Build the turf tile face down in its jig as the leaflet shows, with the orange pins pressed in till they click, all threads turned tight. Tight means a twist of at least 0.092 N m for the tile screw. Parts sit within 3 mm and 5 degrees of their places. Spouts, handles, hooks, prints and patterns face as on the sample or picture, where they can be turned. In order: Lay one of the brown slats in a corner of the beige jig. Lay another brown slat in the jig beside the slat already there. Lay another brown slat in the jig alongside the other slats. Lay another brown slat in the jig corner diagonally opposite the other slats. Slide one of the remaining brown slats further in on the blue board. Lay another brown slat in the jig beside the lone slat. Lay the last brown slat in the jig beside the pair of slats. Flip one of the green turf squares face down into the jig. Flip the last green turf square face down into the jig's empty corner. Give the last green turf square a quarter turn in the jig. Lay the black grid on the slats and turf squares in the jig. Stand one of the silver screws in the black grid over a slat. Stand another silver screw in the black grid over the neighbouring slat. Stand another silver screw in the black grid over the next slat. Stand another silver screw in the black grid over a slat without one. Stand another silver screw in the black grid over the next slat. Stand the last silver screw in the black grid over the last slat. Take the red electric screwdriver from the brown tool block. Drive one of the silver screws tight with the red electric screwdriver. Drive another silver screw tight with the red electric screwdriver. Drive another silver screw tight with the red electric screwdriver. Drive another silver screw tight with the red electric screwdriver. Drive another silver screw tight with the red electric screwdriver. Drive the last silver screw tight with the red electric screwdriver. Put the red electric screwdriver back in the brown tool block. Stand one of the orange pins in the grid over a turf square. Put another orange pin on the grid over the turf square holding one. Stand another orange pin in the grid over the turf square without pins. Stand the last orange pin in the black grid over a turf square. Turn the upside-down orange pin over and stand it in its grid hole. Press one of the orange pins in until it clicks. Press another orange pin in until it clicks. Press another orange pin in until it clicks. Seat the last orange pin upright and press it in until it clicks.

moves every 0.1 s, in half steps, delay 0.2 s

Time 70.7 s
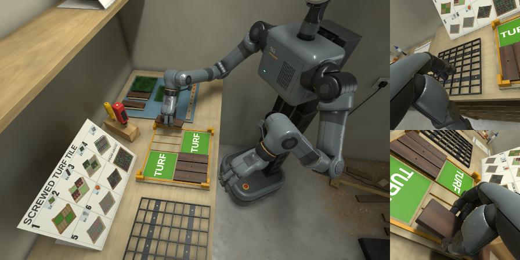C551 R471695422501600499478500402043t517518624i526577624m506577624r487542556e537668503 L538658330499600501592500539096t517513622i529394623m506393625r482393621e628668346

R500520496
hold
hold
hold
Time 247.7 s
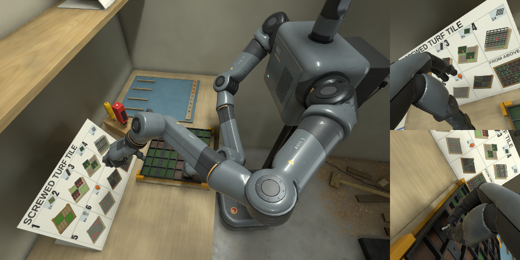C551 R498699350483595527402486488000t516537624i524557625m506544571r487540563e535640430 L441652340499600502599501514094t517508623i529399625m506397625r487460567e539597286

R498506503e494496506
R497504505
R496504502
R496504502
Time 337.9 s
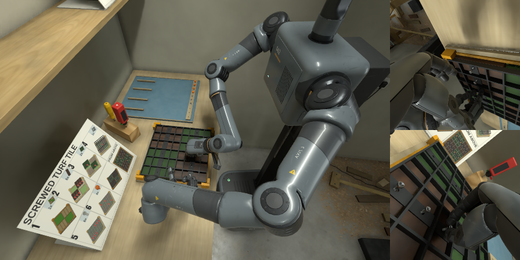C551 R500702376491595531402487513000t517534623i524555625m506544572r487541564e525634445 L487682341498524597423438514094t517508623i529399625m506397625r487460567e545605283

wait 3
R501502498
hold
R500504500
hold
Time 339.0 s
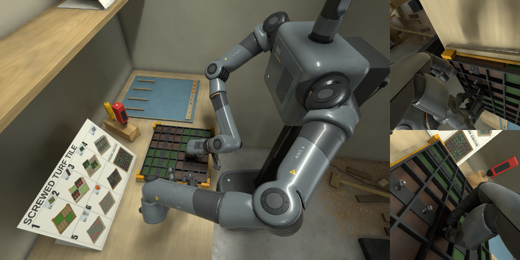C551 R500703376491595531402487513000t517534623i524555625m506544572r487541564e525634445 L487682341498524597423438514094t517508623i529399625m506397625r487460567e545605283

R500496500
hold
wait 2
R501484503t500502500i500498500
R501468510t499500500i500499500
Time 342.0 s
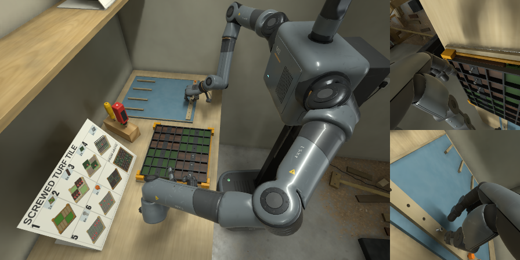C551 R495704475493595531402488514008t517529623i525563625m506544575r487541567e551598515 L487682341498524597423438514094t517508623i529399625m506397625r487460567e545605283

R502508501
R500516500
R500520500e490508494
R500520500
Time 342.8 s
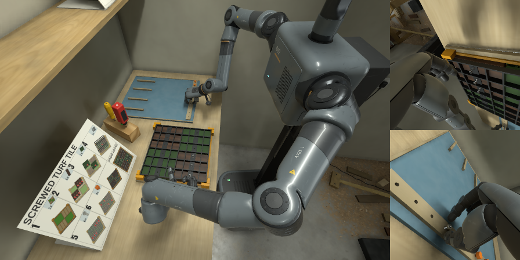C551 R495709474493595531402488514008t517529623i525563625m506544575r487541567e549601514 L487682341498524597423438514094t517508623i529399625m506397625r487460567e545605283

hold
R501500503
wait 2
R500500500
hold
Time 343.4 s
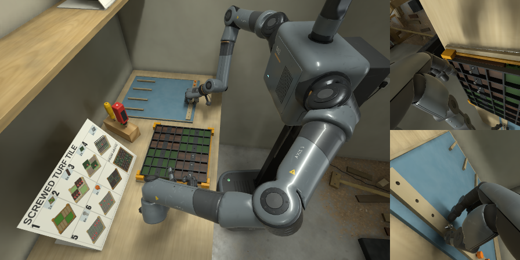C551 R496709475492595531402488514008t517529623i525563625m506544575r487541567e549601513 L487682341498524597423438514094t517508623i529399625m506397625r487460567e545605283

hold
Rt500505500i499493499
hold
Rt500505500
Rt500504500i500495500
Rt500501500i500499500
Rt500502499i500498499m500500499r500500499
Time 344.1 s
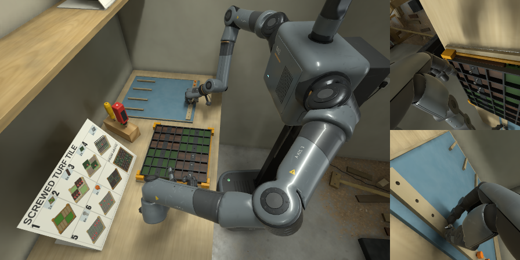C551 R495709475492595531402488514001t517533623i524558625m506544575r487541567e549601513 L487682341498524597423438514094t517508623i529399625m506397625r487460567e545605283

Rm500500498r500500498
Rt501504499i500496499m500500497r500500497
Ri500497500
hold
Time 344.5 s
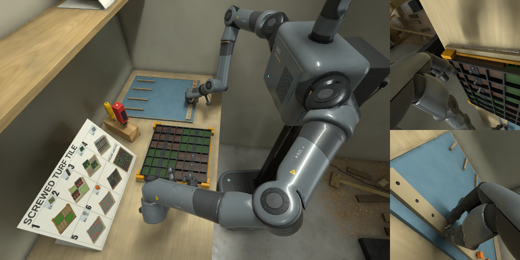C551 R495709474492595531402488514000t517534623i524556624m506544574r487541566e549601513 L487682341498524597423438514094t517508623i529399625m506397625r487460567e545605283

Rm500500499r500500499
R499496502t500503499
R499490502
R499476497
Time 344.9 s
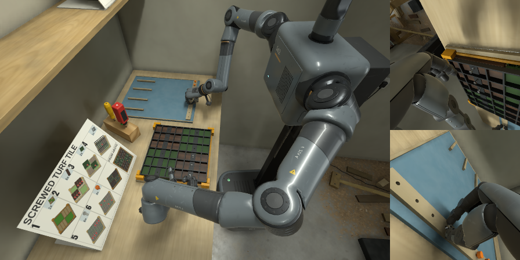C551 R496709474492595531402488514000t517535623i524556625m506544572r487541564e549601513 L487682341498524597423438514094t517508623i529399625m506397625r487460567e545605283

R499460495
R492450477
R481450445
R470460420e457512475
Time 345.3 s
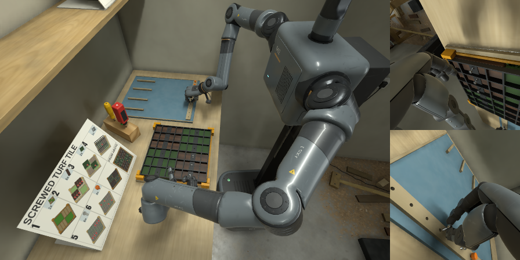C551 R495704474492595531402488514000t516535623i524556625m506544571r487541563e551598515 L487682341498524597423438514094t517508623i529399625m506397625r487460567e545605283

R463476407e444524465
R461488404e437536452
R463496405e439540446
R465498404e441540438
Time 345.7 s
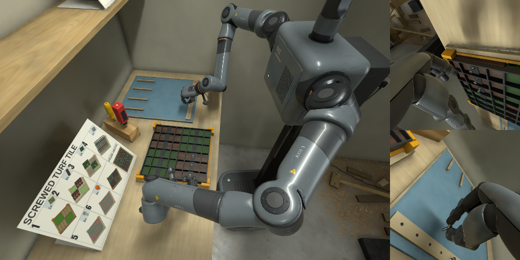C551 R490696462492595531402487514000t516535623i524556625m506544571r487541563e543600510 L488682341498524597423438514094t517508623i529399625m506397625r487460567e545605283

R465498404e446538434
R465498404e450536430
R464500403e455534426
R464500403e458530420
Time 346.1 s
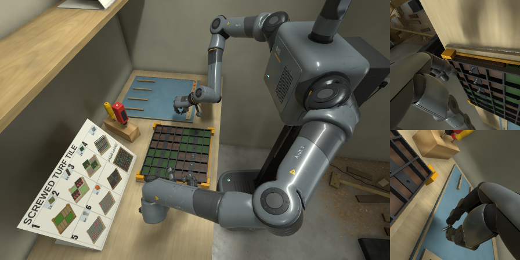C551 R481695438492595531402487514000t516535623i524556625m506544571r487541563e530608497 L487682341498524597423438514094t517508623i529399625m506397625r487460567e545605283

R464500403e464526419
R463498405e468524415
R464498406e474520413
R470504411e481518417
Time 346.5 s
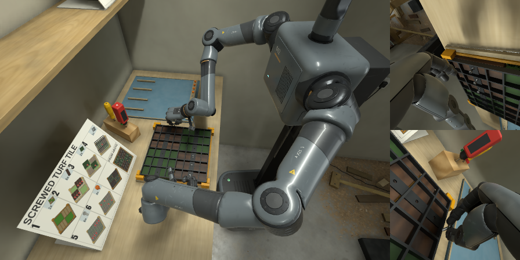C551 R473696417492594532402487514000t516535623i524556625m506544571r487541563e521615480 L487682341498524597423438514094t517508623i529399625m506397625r487460567e545605283

R475514423e489518422
R481522441e497516438
R488522461
R496516479
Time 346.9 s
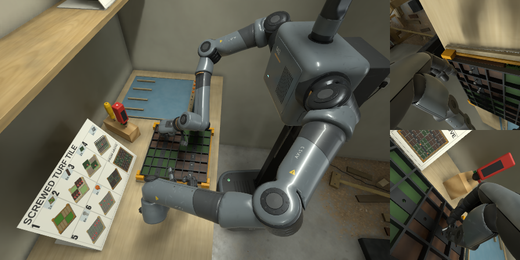C551 R466697398492594532402487514000t516535623i524556625m506544571r487541563e517619462 L487682341498524597423438514094t517508623i529399625m506397625r487460567e545605283

R500508493
hold
hold
hold
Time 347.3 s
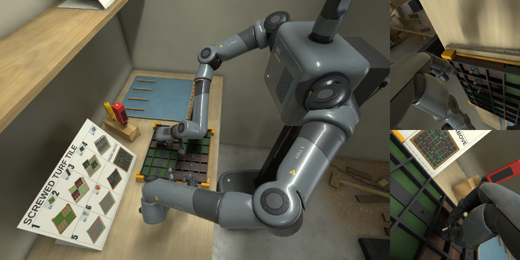C551 R464700392492594532402487514000t516535623i524556625m506544571r487541563e517622455 L487682341498524597423438514094t517508623i529399625m506397625r487460567e545605283

R499502502499498502500
R498504503500500504500
R498506503499500506500
R498508503498500508500
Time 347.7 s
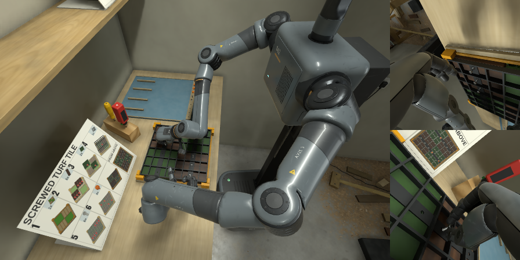C551 R464701392491594531402486513000t516535623i524556625m506544571r487541563e517622455 L487682341498524597423438514094t517508623i529399625m506397625r487460567e545605283

R497508505498500508500
R498506503499500506500
hold
hold
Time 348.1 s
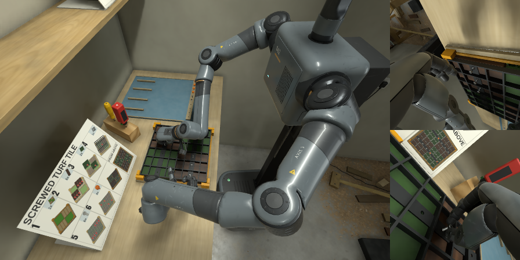C551 R464702393486594530403481513000t516535623i524556625m506544571r487541563e518623455 L487682341498524597423438514094t517508623i529399625m506397625r487460567e545605283

hold
R502502501
R502504501
hold
R500502500
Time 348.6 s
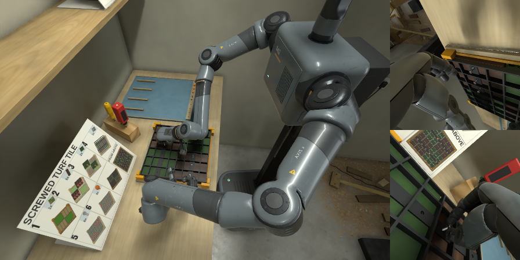C551 R464703393485594530403480513000t516535623i524556625m506544571r487541563e518623456 L487682341498524597423438514094t517508623i529399625m506397625r487460567e545605283

R500502500
hold
hold
R501482503t501502500
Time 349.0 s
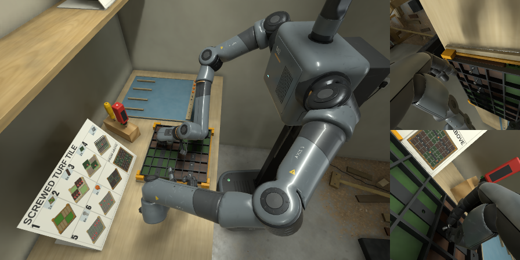C551 R464703393485594530403480513000t516535623i524556625m506544571r487541563e518624455 L487682341498524597423438514094t517508623i529399625m506397625r487460567e545605283

R503466511t500501500i500499500
R514462543t500499500i500501500e495476553
R529470577501500498500t500493500i501508500m500500502r500500501e503472583
R535482599t500493500i501509500m500500503r500500502e514472596
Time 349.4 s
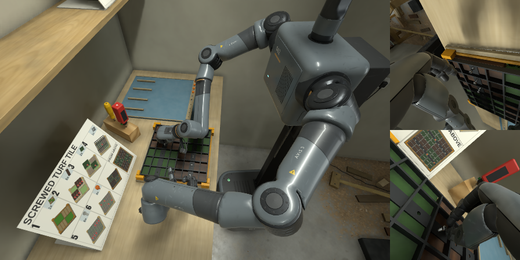C551 R464701394485594530403480513000t517536623i524554625m506544571r487541563e518622458 L487682341498524597423438514094t517508623i529399625m506397625r487460567e545605283

R538494605500500496500r500500503e523474596
R537498607m500500502e530474591
R537500604502502497500i500501500e537472588
R538500603e541468581
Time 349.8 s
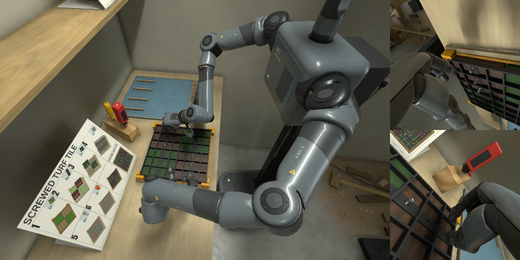C551 R471696413486594530403482513006t516530623i525562625m506544574r487540565e520616477 L487682341498524597423438514094t517508623i529399625m506397625r487460567e545605283

R537500604501500498500e548464581
R538500605502500497500e551458576
R538502605e555458569
R537500604501500498500e561458563
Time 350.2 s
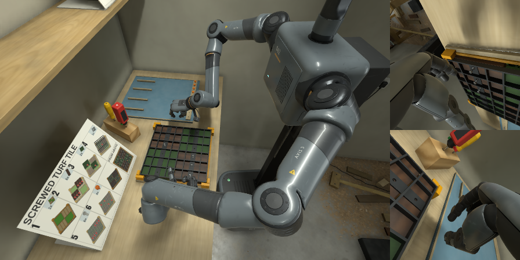C551 R479695436488595530402483513007t516529623i525563625m506544574r487541566e529609496 L487682341498524597423438514094t517508623i529399625m506397625r487460567e545605283

R537500604501500498500e564454558
R537502604500500496500e564452549
R538508603e564454541
R535518599e556466530
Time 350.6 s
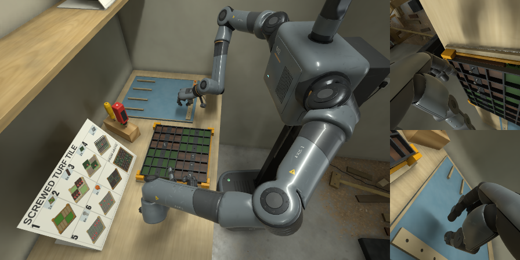C551 R487695459490595531402485513007t516529623i525563625m506544574r487541566e542599510 L487682341498524597423438514094t517508623i529399625m506397625r487460567e545605283

R531528590501500498500e545476522
R520536558e520494509
R508536523
R501522503
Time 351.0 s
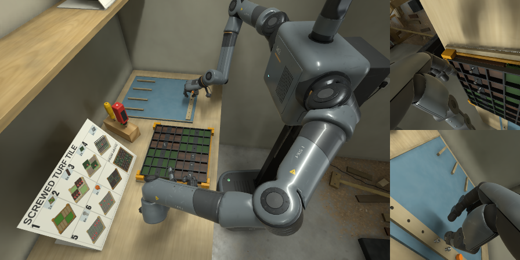C551 R495699480492595531402487513007t516529623i525563625m506544574r487541566e555591517 L487682341498524597423438514094t517508623i529399625m506397625r487460567e545605283

R500508500
hold
hold
R500506500
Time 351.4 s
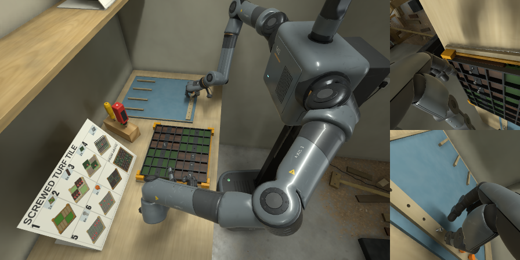C551 R496704483492595531402487513008t516529623i525563625m506544574r487541566e555593517 L487682341498524597423438514094t517508623i529399625m506397625r487460567e545605283

R500516500
R500520500
R500518500
R499516497
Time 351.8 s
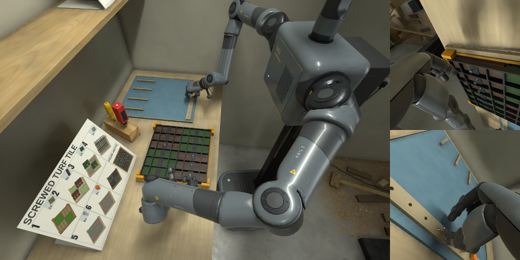C551 R497706483492595531402487513008t516529623i525563625m506544574r487541566e554595517 L487682341498524597423438514094t517508623i529399625m506397625r487460567e545605283

R500512500
hold
R500502500
hold
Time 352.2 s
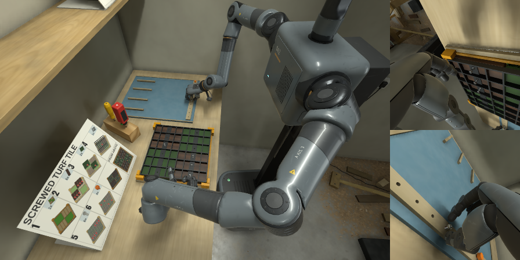C551 R496709483492595531402487513008t516529623i525563625m506544574r487541566e553597516 L487682341498524597423438514094t517508623i529399625m506397625r487460567e545605283

hold
Rt501501501i500497500
Rt500504501i499495500
hold
Rt500506500i500495500
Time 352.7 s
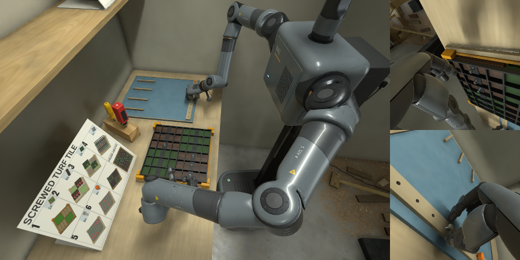C551 R496710483492595531402487513007t517529623i525563625m506544574r487541566e553597516 L487682341498524597423438514094t517508623i529399625m506397625r487460567e545605283

Rt500506500i499495500
Rt500506500i499495500
Rt501503499i500497499
R500500500t501503498i500497498m500500499r500500499
